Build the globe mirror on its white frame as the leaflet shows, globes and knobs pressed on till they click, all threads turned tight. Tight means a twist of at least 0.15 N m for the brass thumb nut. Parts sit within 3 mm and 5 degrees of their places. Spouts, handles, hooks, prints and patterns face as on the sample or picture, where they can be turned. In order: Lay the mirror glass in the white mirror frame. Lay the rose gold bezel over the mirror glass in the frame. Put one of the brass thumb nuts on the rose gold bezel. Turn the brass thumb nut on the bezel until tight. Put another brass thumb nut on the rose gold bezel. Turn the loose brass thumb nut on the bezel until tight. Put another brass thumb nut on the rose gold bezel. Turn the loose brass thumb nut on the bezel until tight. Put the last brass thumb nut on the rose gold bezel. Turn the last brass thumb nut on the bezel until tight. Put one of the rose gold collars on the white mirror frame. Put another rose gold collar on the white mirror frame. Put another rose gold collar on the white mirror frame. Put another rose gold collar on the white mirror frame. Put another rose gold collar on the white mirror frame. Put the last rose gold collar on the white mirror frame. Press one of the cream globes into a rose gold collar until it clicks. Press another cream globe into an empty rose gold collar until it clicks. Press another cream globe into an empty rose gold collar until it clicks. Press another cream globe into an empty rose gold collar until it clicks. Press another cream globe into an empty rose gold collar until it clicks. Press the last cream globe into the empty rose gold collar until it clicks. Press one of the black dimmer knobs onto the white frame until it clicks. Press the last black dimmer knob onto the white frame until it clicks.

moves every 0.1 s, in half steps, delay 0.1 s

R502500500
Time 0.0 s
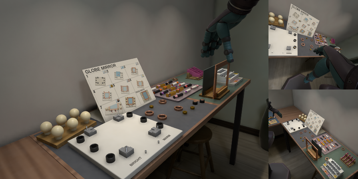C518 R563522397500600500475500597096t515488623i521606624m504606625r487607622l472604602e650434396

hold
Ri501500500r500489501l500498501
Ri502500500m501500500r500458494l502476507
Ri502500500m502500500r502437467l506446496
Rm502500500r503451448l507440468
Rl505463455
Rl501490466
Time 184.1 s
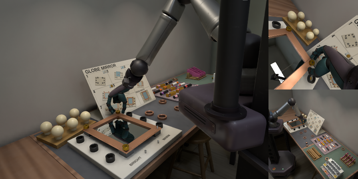C518 R478591461500600500400500509036t515521624i524572625m506572625r490540566l478539560e558469458

R504498501500400500500
R502498500498398501500
R502498500498394501500
R504498501498390500500
R504498501500392500500
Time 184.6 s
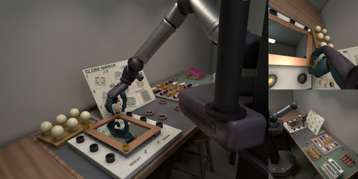C518 R478591462500600500421500439036t515521624i524572625m506572625r490540566l478539560e559479465

R504498499500422500500
R504498499498456500500
hold
hold
R501498496500500500500
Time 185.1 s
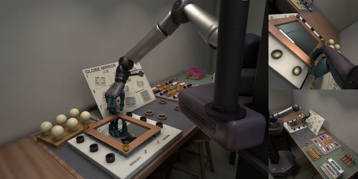C518 R478591462500600500447500415036t515521624i524572625m506572625r490540566l478539560e555485466

hold
hold
R502498499
R502500499t500504500i500495500m500496500
hold
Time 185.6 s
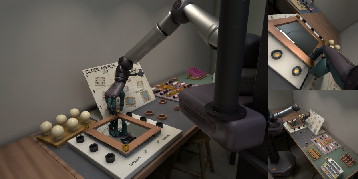C518 R478591462500600500446500416032t515523624i524570625m506570625r490540566l478539560e555485466

R502502499t500504500i500495500m500496500
Rt500503500i500495500m500496500
Rt500503500i500495500m500496500
Rt500503500i500495500m500496500
Rt500503500i500495500m500496500
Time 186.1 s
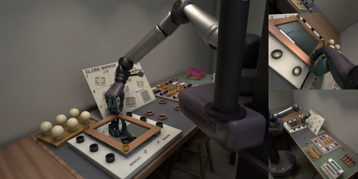C518 R478592462500600500446500416021t515528624i524563626m506564625r490540566l478539560e555485466

Rt500503500i500494500m500496500
R502498499500514500500t500499500i500499499m500496500
R502500499500542500500t500502500i499497499m500499500
R504500501500566500500t501510497i498495498m500497498r500501498l501501498
R504498501502578500500t502518495i498492498m500494497r500500497
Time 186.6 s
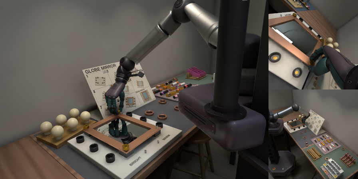C518 R478592461500600500432500427018t514529624i524560625m506562625r490540566l479539559e558482466

R502498500502580500500t503519494i498491497m500492496r500500497l501500497
R502498500502578500500i498490497m500491496r500500497l501500497
R501498502500576500500t505517495m499491496r500500497
R501498502500576500500t507517495i499492497m499490496r500500497l500500498
R503498505502562500500t509517495i499494498r500500497l500500498
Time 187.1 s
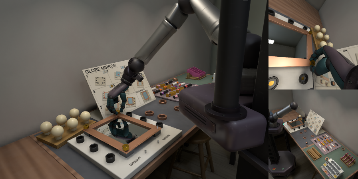C518 R478592461500600499404500473015t511530624i524557625m506563625r490540561l479539555e561475463

R503498505502540500500
R502498507r500501497l500501498
hold
hold
Rm499488495r500501499l500501499
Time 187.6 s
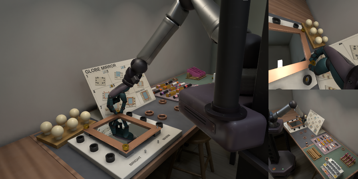C518 R478592461500600499400500490013t517532623i524556625m506563625r490541557l478541552e561472461

Rt502514495
Rt501507498i499498499m500494498
R500496502t500499500i500501500m501500500r500499500l500499501
R500490502t500498500i500503500m500502500
R500482500t500496500i500504500m500504500
R502476500t499491500i501513500m500509500r500500502l501500502
R502476499t499490500i500515500m500506500r500501504l500500503
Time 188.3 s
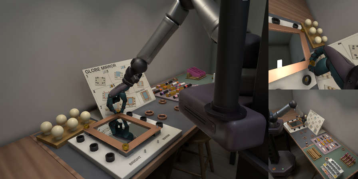C518 R478590462500600500400500490025t516526624i524563625m507569625r490540558l478540553e561471460

R503482497t499495501i499510501r500500505l500499503
Ri499503501l500500502
Rt499501500i499499500l501500502
Rr500500502
Rl500500502
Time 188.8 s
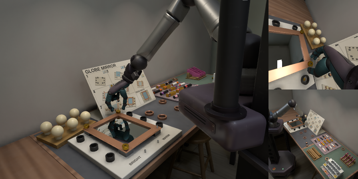C518 R478588462500600500400500490035t515521624i523572625m507572625r490541564l479540557e562469459

Rr500500502
Rr500500502l500500502
hold
hold
Rl501499501
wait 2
R503498503
R505500505
R505506505
R503512503
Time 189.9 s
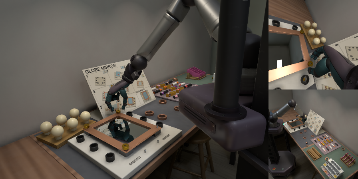C518 R478588462500600500400500490035t515521624i523572625m507572625r490540566l479539560e562469459

R502518500
R502518499
R502514499
hold
hold
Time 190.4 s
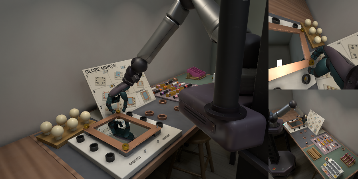C518 R478591462500600500400500490035t515521624i523572625m507572625r490540566l479539560e562472461

hold
Rt500504500i500496500m500495500
R500500498
Rt500504500i500496500m500495500
Rt500503500i500496500m500495500
Rt500503500i500496500m500495500
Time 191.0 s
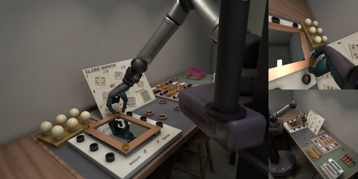C518 R478592462500600500400500490025t515526624i523567625m506565625r490540566l479539560e561472461

Rt500503500i500496500m500495500
Rt500503500i500495500m500499500
Rt500504500i500495500
Rt500501500i500497500
Rt501509498i499496499m499493498r500500499l500500499
Rt502518494i499491496m499488495r500500497l500500497
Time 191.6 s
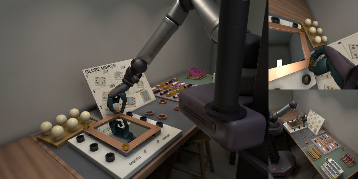C518 R478592462500600500400500490017t515530624i523562626m506562626r490540565l479539559e561472461

R504500499500502500500t502519494
R504498499500514500500t502519494i499490497m500489496r500500497l501500497
R504498499500526500500i498490497m500489496r500500497l501501497
R502498499500536500500t502519493i498489496m500488495
R502498499502538500500t502518494i498490497m499489495r499500497l500500498
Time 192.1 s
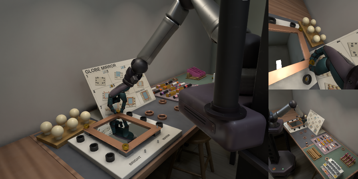C518 R478592462500600500400500504015t514531624i524561625m507562626r491540560l479540555e560471460

R502498499502540500500t504521493i498489496m499487494l500500498
R504498499500542500500t505524492i497488496m499486494r500501497l500500498
R504498501500542500500t507527490i497487495m499484493l500501498
R504498501500540500500r500501498
R504498501502528500500r499501499l500501499e483492487
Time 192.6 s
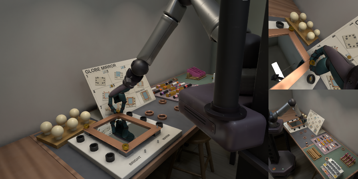C518 R478592462500600500405500532014t511531624i524559625m506562626r490541557l479540552e556468455

Rt509526490r499501499l500501499
hold
Rt511526490i497489496m500483492r500502499l500501499
R503498503500502500500
hold
Rt506514496i499494498m499491496r500499500
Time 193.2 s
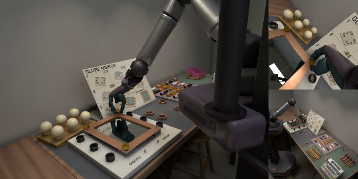C518 R478592462500600500407500536015t511531624i524560625m507562626r490543556l478542551e555467455

Rt499500500i500499500m499500500
R504494501t499498500i500501500m499502500
R504490501t500496500i500503500m500504500
R504482499t501494500i499506499m500506499r500499502l501498502
R505476497t503496500i499506499r500499504l500499503
R505476495m500502499l500498506
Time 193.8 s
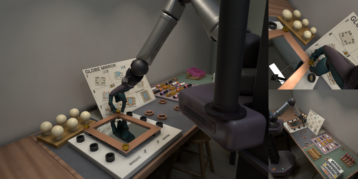C518 R478590463500600500407500537028t512525624i524567625m506569625r490541558l478541552e555465453

Rt503500500r500499506
Ri500500501m500499500l501500502
R502496499r500499504l501500502
Rr500500502
Rr500500502l500500502
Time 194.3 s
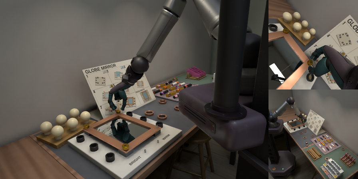C518 R479588462500600500407500536028t515525624i524569626m506568625r490540565l479539558e556463452

R502498499500496500500t500504501i500494500m500495500l500500502
R504498499500478500500r500500501
R504498501500454500500t500504500i500493500m500495500
R504498501500438500500t500506500i500494500m500495500
R504498501500434500500t500506500i500494500m500495500
R504500501500452500500t500505500i500493500m500495500
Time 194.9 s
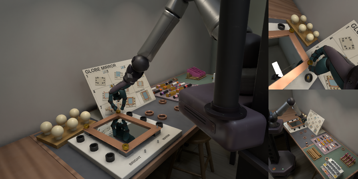C518 R479588462500600500400500507012t515533625i524559626m506560625r490540566l478539560e561466456

R504500499500472500500t500506500i500493500m500495500
R502500499t500506500i500494499m500495500
R502500499t500506500m500495500
R502502500
R502506500t501507497i499497499m500497498r500500499l500500499
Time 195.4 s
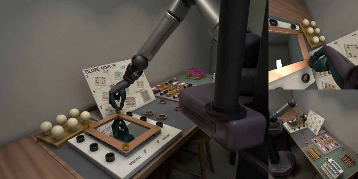C518 R479588462500600500400500495000t515540625i524551625m506553626r490540566l478539560e562468458

R502512499t501513495i498493498m500495497r500500497l500500498
R502520499t502520491i497490496m499492495l501500497
R504530499t501511496i498494498m500496498r500500497l501501497
R504538499500504500500t502517493i498492497m500494497r500500497
R506538500500516500500t503519492i498491496m500493497r500500497l501500498
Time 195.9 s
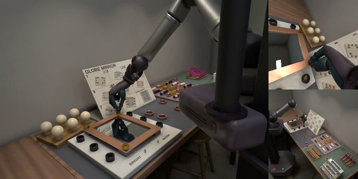C518 R479589462500600500400500495000t514543624i523549625m506550624r490540562l479540556e562470460

R506540500499530498500r500500497l500500498
R507540498499540498500l500500498
R505540495499546498500r500501497l500500498
R505540495499548498500e473512499
R505538495499550498500l500501498e471514499
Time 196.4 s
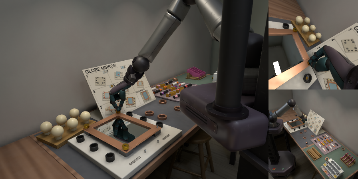C518 R479589463499600500402499518000t514544623i524548624m506550624r490541558l479540553e559467456

R505538495500550498500
R506538493500550498500r499501499
R506538493499550498500
R505538495499550498500
R504538493499550498500r500502499l500501499
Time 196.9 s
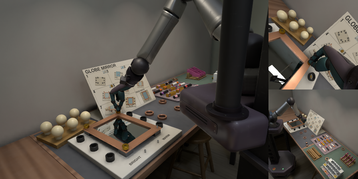C518 R479589462499600501416499554000t514545623i524546624m506551624r490542557l478541551e553465452

R504538493499550498500
R504538493499550498500
R504538493497548497500
R504538493497534497500
R504536493497520497500
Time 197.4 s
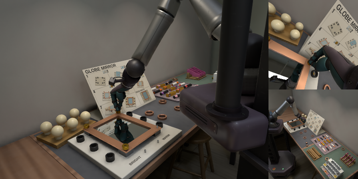C518 R479589462499600501437498578000t513546622i523545623m506552624r490543556l478542551e547464447

R503524495
R503512495
R503500495
R503490495
R504488493
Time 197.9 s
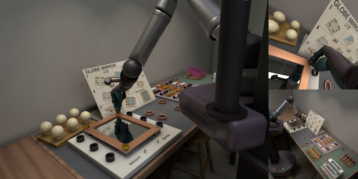C518 R479589462500600500440500580000t514547622i524546624m506552624r490543556l478542551e546463446

hold
hold
hold
hold
R519486515500502500500i497494497m499492495
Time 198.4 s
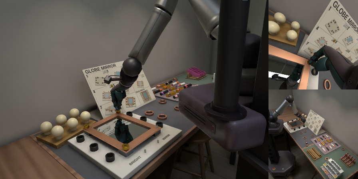C518 R479587461500600500440500580000t514547622i524547624m506552625r490543556l478542551e547462445

R537476532500504500500t502506497i499500499m500498497r500499502l501499502
R563472553500508500500t501489501i500513501m500510500r500499504l501497504e553474503
R582478568500510500500t501477502i502518501m500518501r500496507l500498505
R593486580500512500500t501476503i501519502m500516502r500498507l501498507
R598492583500514500500t500485501i500513501r500499505l500499505
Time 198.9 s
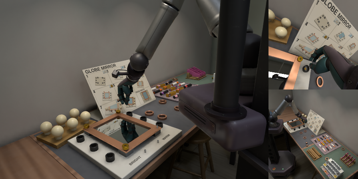C518 R493583474500600500445500584028t515526624i525567626m506569626r490540564l479539558e556457446

R600496585500514500500i499506500m500503500r500501503l501499502
R600498584500514500500t500499500l500500501
R602500586500514500500r500500501
R602500586502514500500
R602502586502514500500e561506520
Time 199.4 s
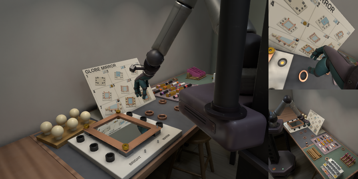C518 R513583492500600500454500589033t515523624i524571626m506571625r490540566l478539560e569456448

R602504586500514500500m500499500e559510519
R600504585500514500500
R600504585500514500500
R598506583500514500500
R592506577500514500500
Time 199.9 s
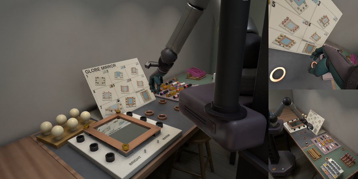C518 R533584510500600499463501593032t515523624i524571626m506570625r490540566l478539560e579458452

R565504554
R534502527
hold
hold
hold
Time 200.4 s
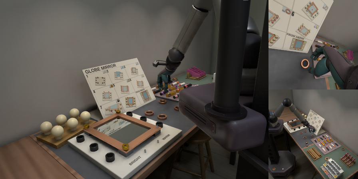C518 R539585515500600500466500594032t515523624i524571626m506570625r490540566l478539560e582459453

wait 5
R500500498 B501497500
B505491500
B512483500
B518474500
B523466500
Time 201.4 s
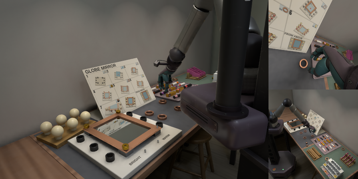C518 R543585519500600500466500594032t515523624i524571626m506570625r490540566l478539560e588459459

B527459499
R502498499 B531453499
B534449500
B536446500
B537445499
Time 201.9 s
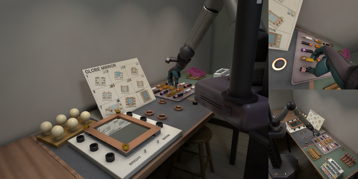C518 R563585542500600500466500594032t515523624i524571626m506570625r490540566l478539560e608459482

B536444499
B535446500
B534449500
B531454500
B527459500
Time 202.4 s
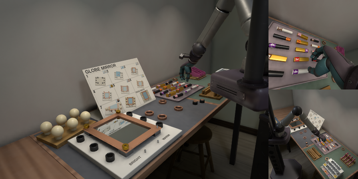C518 R587585568500600500466500594032t515523624i524571626m506570625r490540566l478539560e631459508

B522466500
B518473499
B512482499
B506491500
hold
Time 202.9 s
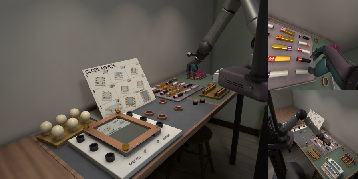C518 R600585582500600499466501594032t515523624i524571626m506570625r490540566l478539560e642459519

hold
hold
hold
hold
hold
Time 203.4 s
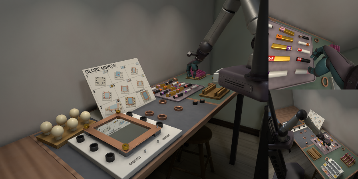C518 R599585581500600500466501594032t515523624i524571626m506570625r490540566l478539560e641459519

hold
R531502524500504500500
R559504550500508500500
R586508574500512500500
R595508580500514500500
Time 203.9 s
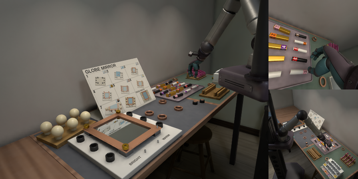C518 R608586590500600499471501596032t515523624i524571626m506570625r490540566l478539560e643460520

R600510584502514500500
R598508583502514500500
R600510584502514500500
R598510585502514500500
R598514585500514500500
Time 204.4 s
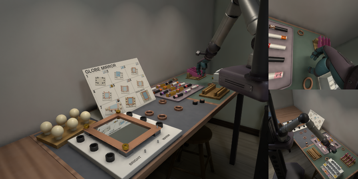C518 R626588606500600500479500598032t515523624i524571626m506570625r490540566l478539560e646467526

R598514585500514500500
R596516584500514498500
R598518583502514499500e490564541
R595522582502514499500e493572542
R591526579502514500500e502580542
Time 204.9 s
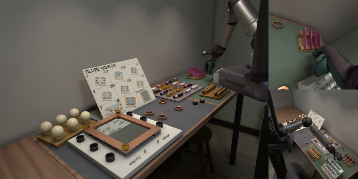C518 R648592625500600500490500600032t515523624i524571626m506570625r490540566l478539560e644478534

R578534567502512500500e507582539
R561538551
R538530530
hold
hold
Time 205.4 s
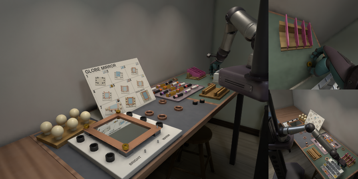C518 R658598634500600500495500600032t515523624i524571626m506570625r490540566l478539560e646491540

hold
R500498498500502500500
hold
hold
hold
hold
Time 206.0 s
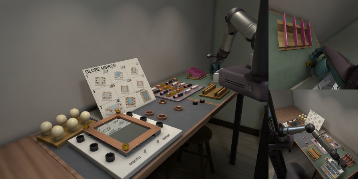C518 R658598634500600500495500600032t515523624i524571626m506570625r490540566l478539560e645492540

hold
hold
R499498498
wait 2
R500512494
R500524492
R500532492
R501528494
hold
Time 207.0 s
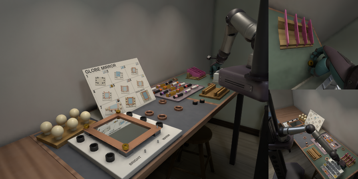C518 R658603633500600500495500600032t515523624i524571626m506570625r490540566l478539560e647494540

hold
R499500498
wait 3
R500498498t500505500i500494500m500495500
hold
Rt500505500i500494500m500495500
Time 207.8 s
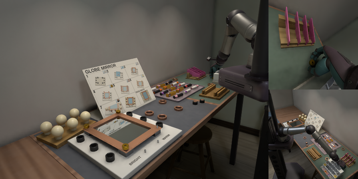C518 R658604633500600500495500600027t515526624i524568626m506567625r490540566l478539560e647494540

Rt500505500i500494500m500495500
Rt500504500i500494500m500495500
Rt500499500i500494500m500494500
Rt500505499i499497499m500498499
Rt501514496i498496498m500496497r500500498l501501498
